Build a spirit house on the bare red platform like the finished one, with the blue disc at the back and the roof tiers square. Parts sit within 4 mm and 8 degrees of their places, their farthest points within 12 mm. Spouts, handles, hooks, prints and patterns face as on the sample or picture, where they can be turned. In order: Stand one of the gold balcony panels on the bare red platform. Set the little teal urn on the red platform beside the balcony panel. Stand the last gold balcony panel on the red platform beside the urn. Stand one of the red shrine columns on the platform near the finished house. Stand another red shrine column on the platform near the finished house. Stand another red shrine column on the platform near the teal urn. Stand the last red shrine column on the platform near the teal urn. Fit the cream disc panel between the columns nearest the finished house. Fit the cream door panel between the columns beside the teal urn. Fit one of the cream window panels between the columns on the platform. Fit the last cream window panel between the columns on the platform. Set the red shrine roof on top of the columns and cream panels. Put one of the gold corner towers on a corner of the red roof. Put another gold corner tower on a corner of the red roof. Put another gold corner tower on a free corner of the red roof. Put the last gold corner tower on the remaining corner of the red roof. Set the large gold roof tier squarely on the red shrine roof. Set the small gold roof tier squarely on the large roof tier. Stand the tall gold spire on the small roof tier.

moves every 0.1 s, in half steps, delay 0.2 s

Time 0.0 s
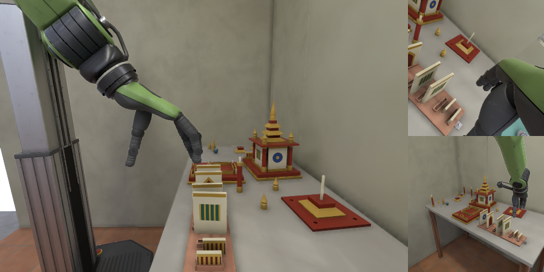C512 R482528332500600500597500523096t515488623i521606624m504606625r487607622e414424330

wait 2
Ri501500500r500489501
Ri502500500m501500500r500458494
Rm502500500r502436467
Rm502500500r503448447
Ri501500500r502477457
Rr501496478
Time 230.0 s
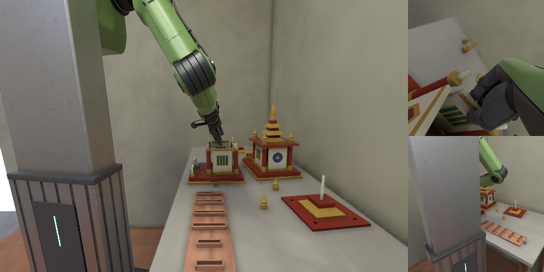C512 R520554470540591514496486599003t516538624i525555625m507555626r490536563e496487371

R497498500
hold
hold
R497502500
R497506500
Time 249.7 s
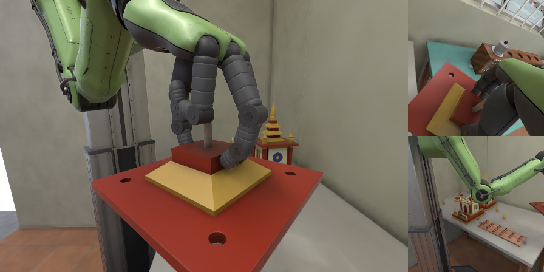C512 R499514298500600501574501432047t516516624i524578625m506578625r490535564e432495364

B433500501
B431500501
B430500500
B431500500
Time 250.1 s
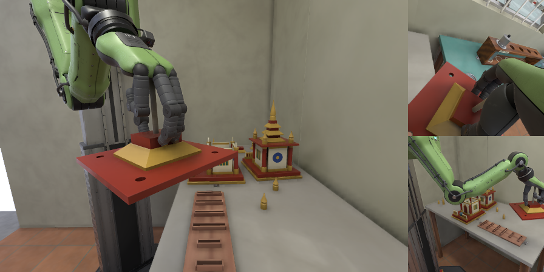C512 R479513320500600501574501432047t516516624i524578625m506578625r490535564e413495386

B434500500
B436500501
B440500501
B445500500
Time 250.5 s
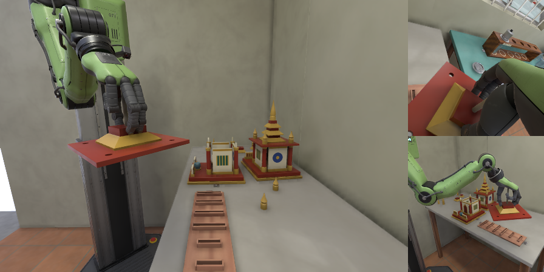C512 R460513343500600501574500432047t516516624i524578625m506578625r490535564e394495409

B450500500
B457500500
B464500500
B472500500
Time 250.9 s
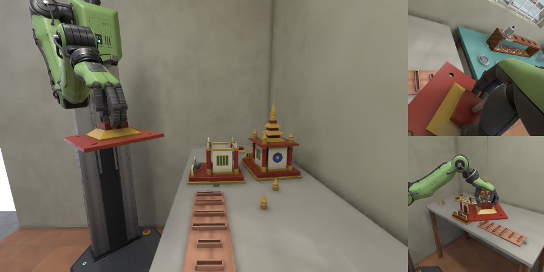C512 R444513361500600501574500433047t516516624i524578625m506578625r490535564e379495425

B481500500
B489500500
B496500502
B500500508
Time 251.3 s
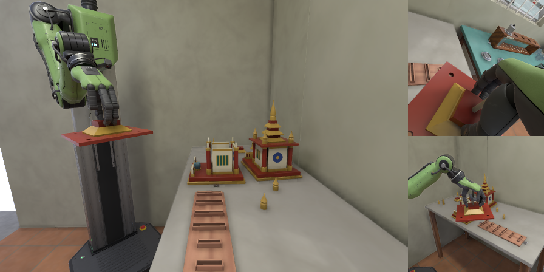C512 R437513369500600501574500433047t516516624i524578625m506578625r490535564e373495432

B501500518
B500500530
B500500540
R501496504 B500500549
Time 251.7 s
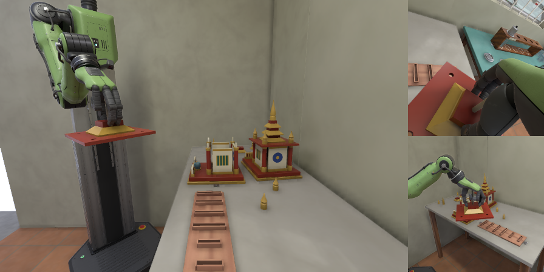C512 R442513372500600501576501435047t516516624i524578625m506578625r490535564e376495433

R502496503500498500500 B500500558
B500500565
B500500570
B500500574
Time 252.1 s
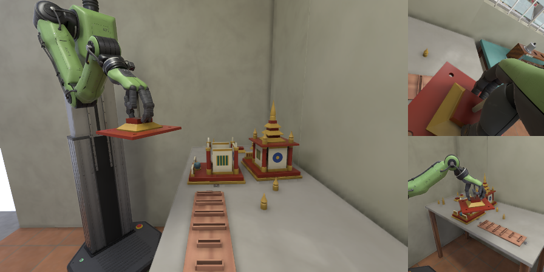C512 R461513386500600501586501449047t516516624i524578625m506578625r490535564e387495436

B500500577
B500500578
B500500577
B500500576
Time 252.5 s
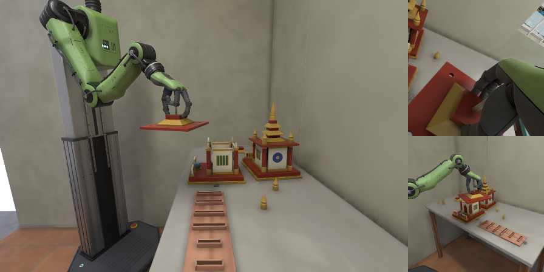C512 R486513415499600501596501473047t516516624i524578625m506578625r490535564e401495443

B500500572
B500500567
B500500560
B500500553
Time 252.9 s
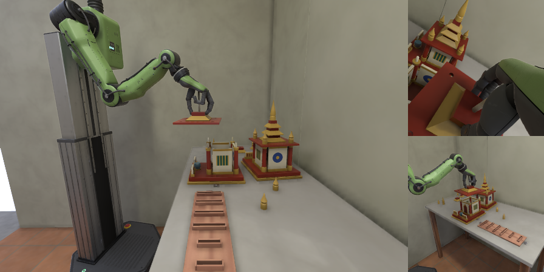C512 R500513440499600501600501492047t516516624i524578625m506578625r490535564e412495453

B500500544
B500500534
R499498498 B500500524
B500500513
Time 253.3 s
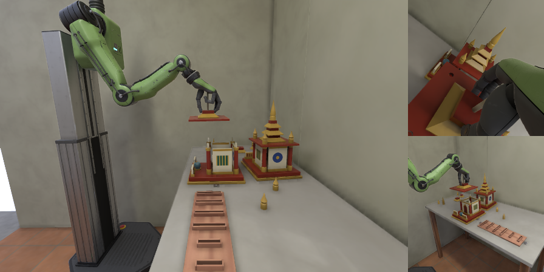C512 R508513464499600500600501509047t516516624i524578625m506578625r490535564e418495460

R498498497
hold
hold
R498496501
